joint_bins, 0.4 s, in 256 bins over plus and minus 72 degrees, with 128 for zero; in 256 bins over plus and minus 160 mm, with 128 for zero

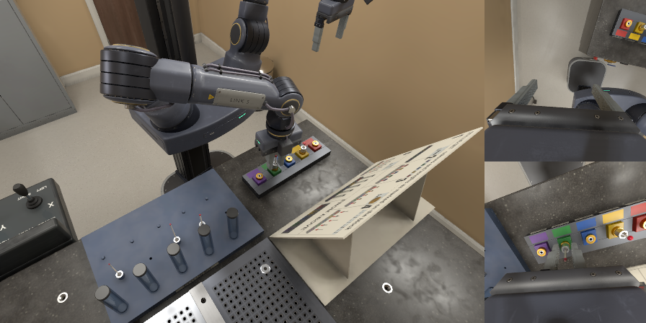R joints 11 49 49 99 -57 71 -99, 450 -61 62, 0 0 -100, 32 95 0, 23. L joints -13 -10 -11 109 -22 82 5, 311 301 239, 0 0 -100, 0 -100 0, 110. Torso joints 496. Base. Camera 762 -464 664, -48 43 -77, 67 74 0

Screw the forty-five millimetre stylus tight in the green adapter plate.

128 128 128 127 128 128 127 1 128 128 128 128 128 128 128 255 128 128 128 128
